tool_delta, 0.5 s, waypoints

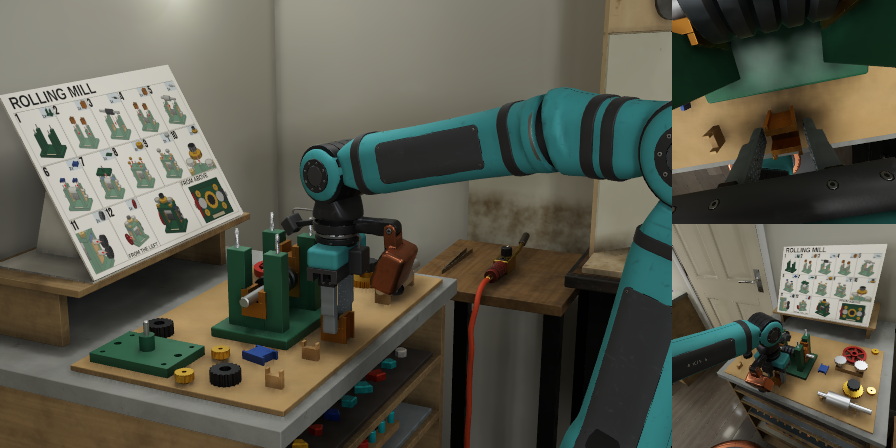R 1 536 1416, 0 100 0, 41 0 91, 44. Camera 576, 0 27 96, 100 0 0

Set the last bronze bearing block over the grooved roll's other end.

R500500504500500500456
